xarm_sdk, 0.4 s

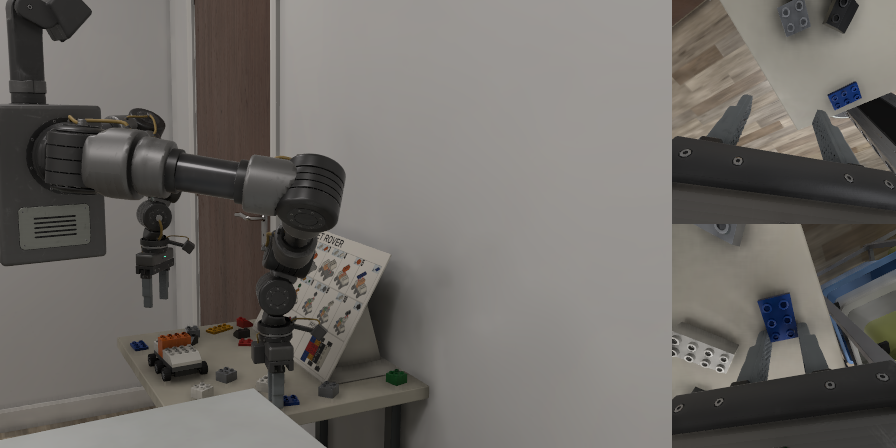R 404 -312 12, 0 0 -100, -32 -95 0, 31. L 368 220 92, 0 0 -100, -74 -67 0, 71. Base. Camera -253 -1456 571, 56 81 -16, 82 -57 1
right.set_servo_cartesian([403.9, -311.6, 12.1, 179.7, 0.1, -18.9])
right.set_gripper_position(240)
left.set_servo_cartesian([368.1, 219.6, 92.0, 179.9, 0.1, -48.1])
left.set_gripper_position(547)
base.move(0.0, 0.0, 0.0)

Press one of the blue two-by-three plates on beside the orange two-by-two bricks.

right.set_servo_cartesian([397.5, -294.6, 33.0, 179.7, 0.1, -17.8])
right.set_gripper_position(151)
left.set_servo_cartesian([368.0, 219.7, 92.0, 179.9, 0.1, -48.1])
base.move(0.1, 0.0, 0.0)
